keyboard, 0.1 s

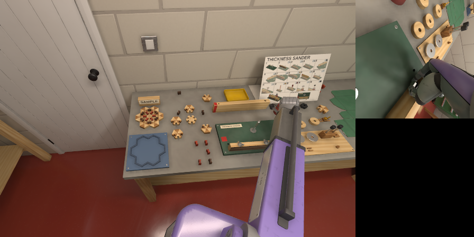R 546 790 451, -37 82 -43, 91 42 3, 0, tips 16 37 119, 16 62 122, 7 32 72, -7 27 64, -17 30 57. Base. Camera 831, 0 80 61, 100 0 0

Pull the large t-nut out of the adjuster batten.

> r1 middle 0 0 -1 ring 0 1 -1
